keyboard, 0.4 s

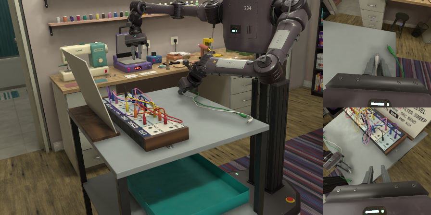R -148 284 1619, 2 83 -56, -99 11 13, 22. L 79 469 1558, -41 67 62, 83 0 55, 19. Base. Camera 491, -2 33 94, 100 6 0

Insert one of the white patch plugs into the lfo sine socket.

L> a2 f4 w2
